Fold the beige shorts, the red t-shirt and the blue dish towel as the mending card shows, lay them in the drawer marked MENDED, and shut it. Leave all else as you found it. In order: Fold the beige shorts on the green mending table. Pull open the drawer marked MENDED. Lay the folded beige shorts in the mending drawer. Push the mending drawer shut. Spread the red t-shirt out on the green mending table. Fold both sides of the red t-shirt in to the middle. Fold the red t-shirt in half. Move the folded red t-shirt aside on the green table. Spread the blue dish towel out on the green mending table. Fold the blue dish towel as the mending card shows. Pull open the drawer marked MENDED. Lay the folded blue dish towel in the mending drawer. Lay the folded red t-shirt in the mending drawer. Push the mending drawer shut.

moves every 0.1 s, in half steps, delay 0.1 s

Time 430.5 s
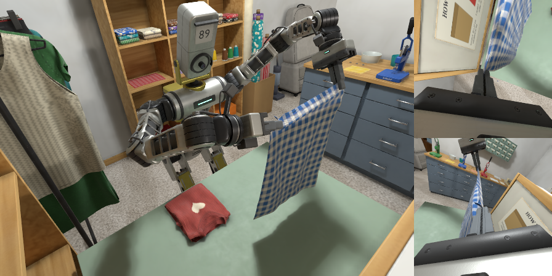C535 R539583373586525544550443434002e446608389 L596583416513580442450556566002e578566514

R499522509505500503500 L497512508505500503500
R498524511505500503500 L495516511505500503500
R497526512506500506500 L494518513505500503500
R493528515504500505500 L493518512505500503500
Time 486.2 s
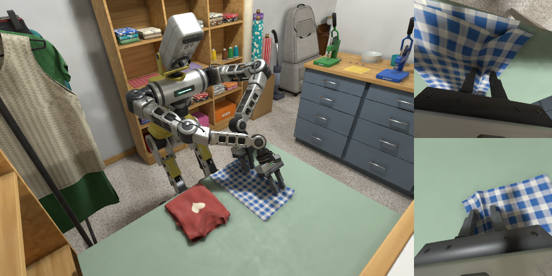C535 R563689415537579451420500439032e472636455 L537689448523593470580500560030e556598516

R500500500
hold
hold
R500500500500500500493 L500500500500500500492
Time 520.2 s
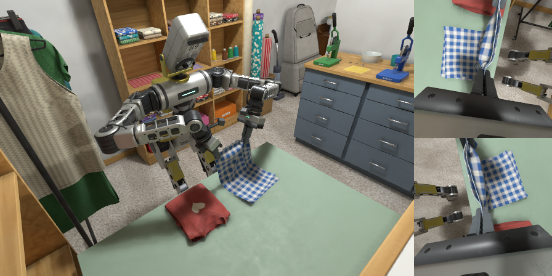C535 R501655434536591521560495420003e410613414 L531656456471591472439505579004e577629533

R480500527 L480500527 B517500500
R481500526 L481500526 B517500500
R481500526 L481500526e505494514 B517500500
R480500527 L480500527 B516500500
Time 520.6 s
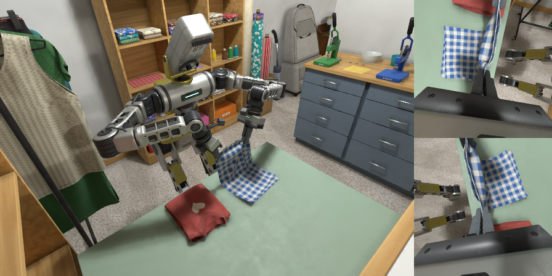C535 R501656434536591521560495420003e412613407 L531656456471591472439505579004e584628529

R480500527 L481500528 B516500500
R481500526 L482500527 B516500500
R482500524 L482500524 B516500500
R482500524 L482500524 B515500500
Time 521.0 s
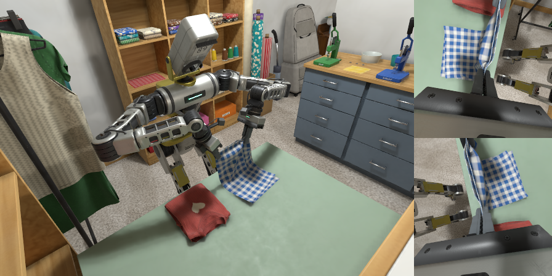C535 R501655434536591521560495420003e412613404 L531656456471591472439505579004e587628527

R483500522e490494503 L483500522 B514500500
R484500521e490492503 L484500521 B513500500
R486500519 L486500519 B512500500
R487500518 L487500518 B511500500
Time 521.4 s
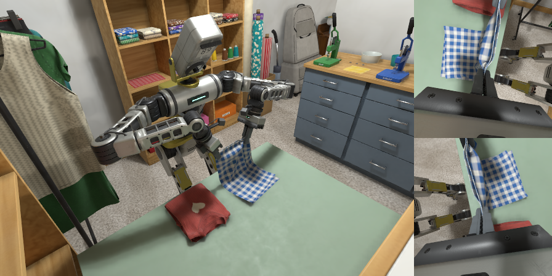C535 R501656434536591521560495420003e414612399 L531656456471591472439505579004e591628524

R489500514 L489500514 B509500500
R492500511 L492500511 B507500500
R493500510 L493500510 B506500500
R494500508 L494500508 B505500500
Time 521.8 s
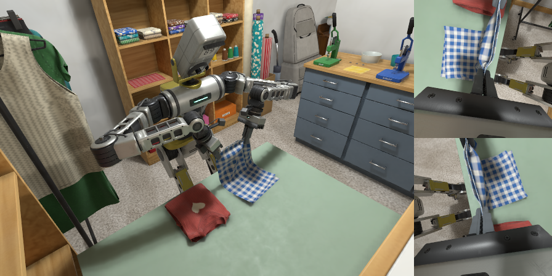C535 R501656434536591521560495420003e415612396 L531656456470591472439505579004e594628521

L496500505
R499500502
hold
hold
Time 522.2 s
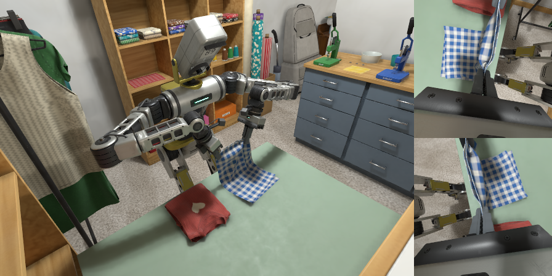C535 R502656434536591521560495420003e415612395 L531656456470591472439505579004e595628521

hold
R512506487510498507500 L510508490510498507500
R524514475518498513500 L521516478518498513500
R531520468522498517500 L528522473520498517500
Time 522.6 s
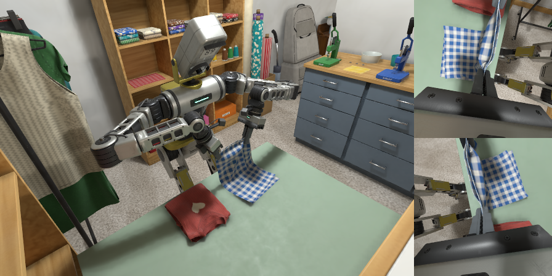C535 R503656432532591525561500421003e418613395 L532657455468591476439499579004e594629520

R530520470520496517500 L528520473520498517500
R530520470520496517500 L526520475521496516500
R530522470520498517500 L526522475521496516500
R530524470519498514500 L528524473519496514500
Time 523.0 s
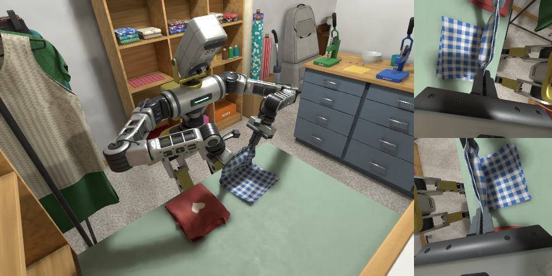C535 R510661425520589540561520424003e429616393 L538662449457589489438480576004e593632516

R530524470518496513500 L528526473518498513500
R530526470515496514500 L528528473516498515500
R530530470515498514500 L526530475516496515500
R529530472516498515500 L525530476516496512500
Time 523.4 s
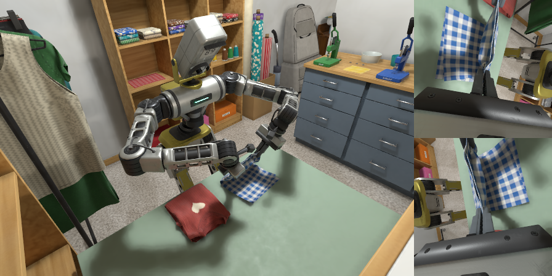C535 R516666419510585551560536429003e440621393 L544668443447585499440463571004e591635511

R526528475516498515500 L522528477516496512500
R525528476513498512500 L521528478514498511500
R521528478510498510500 L520528480512498511500
R520528480511498508500 L519526482510498510500
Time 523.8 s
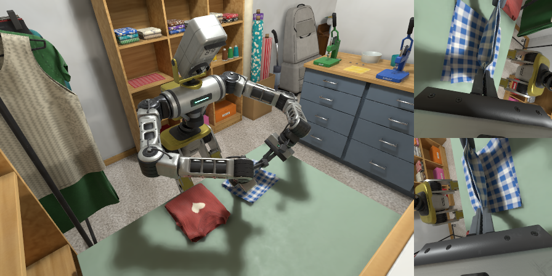C535 R521672414501580560557549434003e450624395 L548673439440580507442451566004e588637506

R519528482511498508500 L518526483510498507500
R518528483510498510500 L515526484510498507500
R516528482508498509500 L514526485510498510500
R514528485508498509500 L512526487510498510500
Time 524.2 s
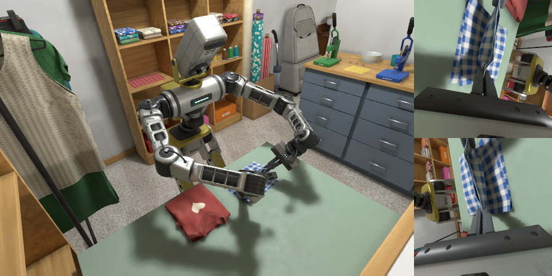C535 R525677410495574567555558439003e461628399 L552679435435575512445443561004e585639501

R511526488508500509500 L511526488510498507500
R508516493505500506500 L506516492506500505500
hold
hold
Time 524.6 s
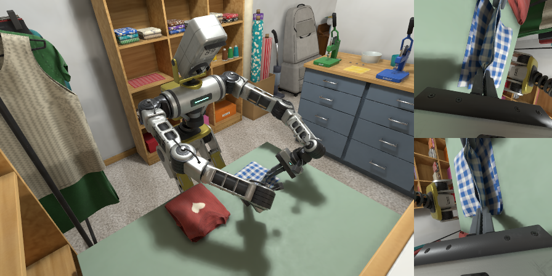C535 R528682408491570571552564443003e472631405 L554684433430570516448436557004e581641495

hold
hold
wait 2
L500498503
hold
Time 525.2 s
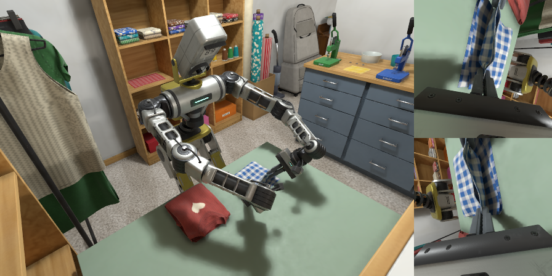C535 R528683408490570571552564443003e472631406 L554683433430570516448436557004e581641495

hold
hold
R500500500500500500510 L500500500500500500510
R500498500498500499517 L500500500498500499516
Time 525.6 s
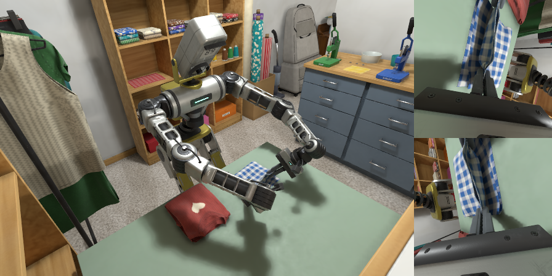C535 R528683408490570571552564443013e472631406 L554683433430570516448436557012e581641496

hold
R500498500498500499500 L500498500498500499500
R502500497495500496500 L502498497496500495500
R506498495493500492500 L506498492493500492500
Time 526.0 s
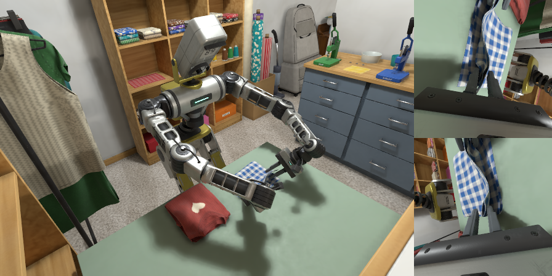C535 R528682408491571570552563443020e471631405 L554683433431571515448437557020e582641496

R511498488492500491500 L511500488490500493500
R515498484492500491500 L515500484490500493500
R516500482490500493500 L520498480492500491500
R516500482490500493500 L518498479492500491500
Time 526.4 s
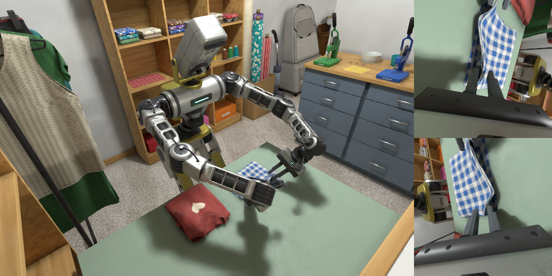C535 R530682405496576565556556439020e470629404 L557683430435576510444444561020e582639496

R516498482492500491500 L517498480492500491500
R515498484492500491500 L515498484490500493500
R512494487488500489500 L512492487488500489500
R508488489484502485503 L511486488484500485503
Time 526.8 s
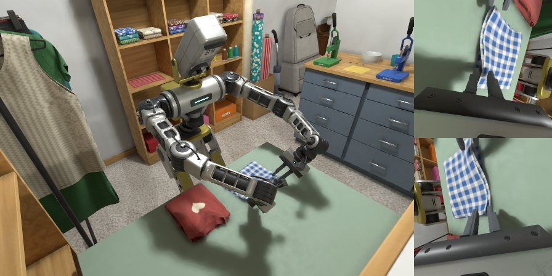C535 R533682401500580560559548435020e472628405 L560682426440580505441452565020e582637495

R504476491482504484500 L509478492482502484500
R505470494482502484503 L508472493482502484504
R506466495484502485500 L508466493482502484500
R504464495485502486500e462472484 L506464495484502485500
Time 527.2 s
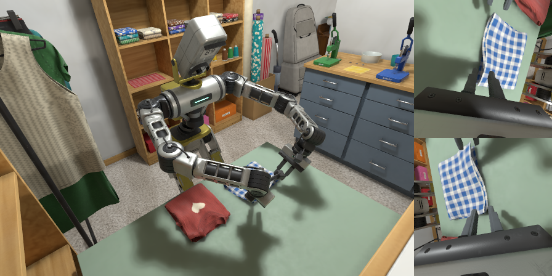C535 R535676400512587547563530429024e461623399 L562676424452587493437470571024e586634500

R502476497490502490500e476480489 L502476497490502493500
R501490498e491488496 L501492498497502498500
Re500500500
hold
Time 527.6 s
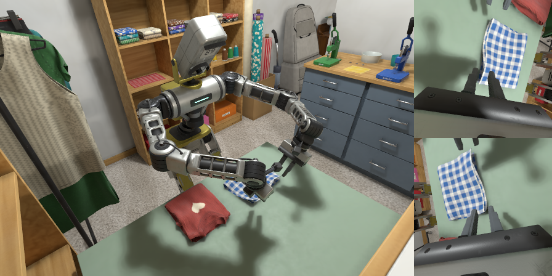C535 R535672399516589543564524427024e457620397 L563673424455589490436476573024e587632501

hold
hold
hold
R482504527495498496497 L478504523495498496497
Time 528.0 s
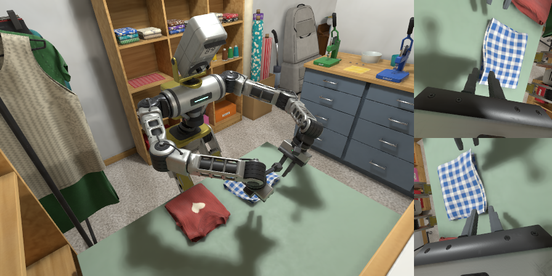C535 R535672399516589543564524427024e458620397 L563673424455589490436476573024e587632501

R466508552492498494493 L457508548492498494493
R457510560492498491500 L448510559492498491500
R461512556492498491497 L452510551492498491497
R466516549492498491500 L456514545490498493500
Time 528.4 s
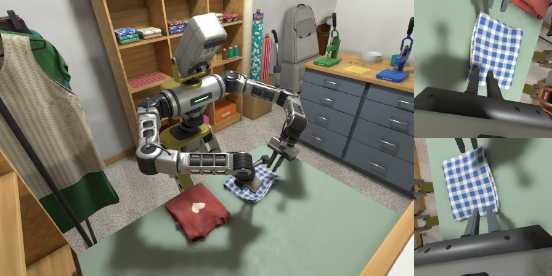C535 R527675410521590538566516427014e444621394 L553675434461590484434485573014e591634513

R469516544490498493496 L461514538490498493496
R474516538492498491500 L468514533490498493500
R479516532492496491500 L472516527490498493500
R481520526494498495500 L478520523495498494500
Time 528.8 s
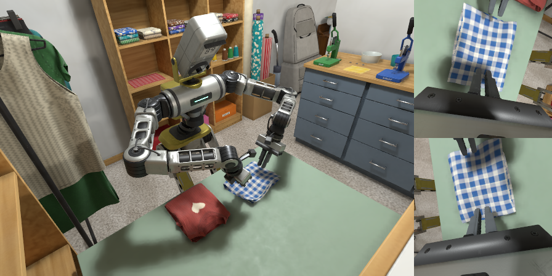C535 R522678419526591532568506427010e436622393 L546678441466591476432494573010e593636520

R484524521495500496500 L481522518496500495500
R487528518498500496500 L484526515497500498500
R488528516498500496500 L486526512497500498500
R492528511497500498500 L490526510497500498500
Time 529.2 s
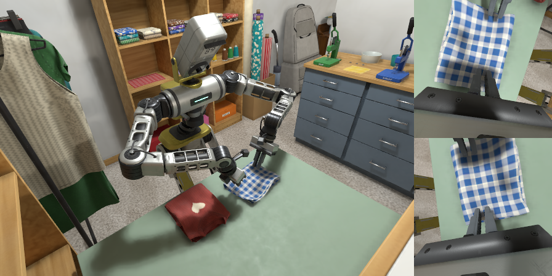C535 R519684423529591529568502427010e433624394 L542684445469591474432498573010e592639523

R495524506497500498500 L492522507497500498500
R498518503 L496518505
R499514502 L499514502
R500510500 L501510498
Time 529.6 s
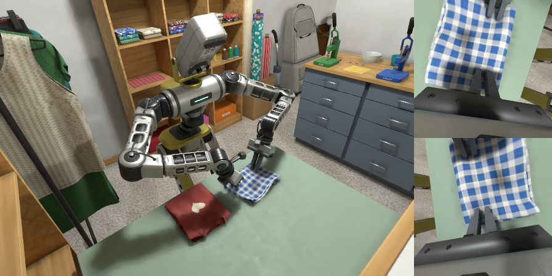C535 R518687424530591528568500427010e432625394 L541687446470591472432500573010e592640524

R500508500 L501508498
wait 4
R500502500
L500502500
L499502502500502500500
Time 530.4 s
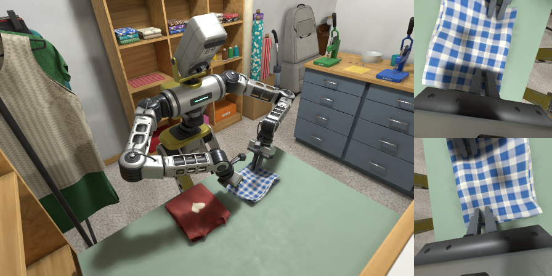C535 R518689424530591528568500427010e432626394 L541689446470591472432500573010e592641524

R496502502500502500500 L496502502
R492502504500504500500 L492500504500504500500
R488502506e488492499 L489500504
R484502508499504502500 L485500506500504500500
